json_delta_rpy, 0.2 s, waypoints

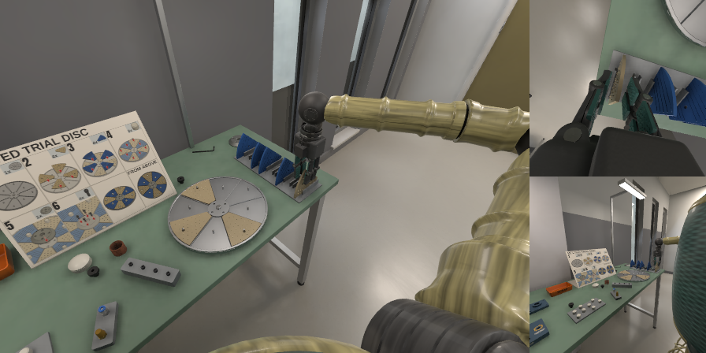R 580 -477 92, 0 0 -100, 98 22 0, 30. Base. Head -31 41. Camera 123 -45 612, 65 -39 -65, -52 -86 0

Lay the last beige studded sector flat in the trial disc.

{"arm": {"position": {"x": 0.7, "y": 0.1, "z": 0.3}, "grip": 0.00}}
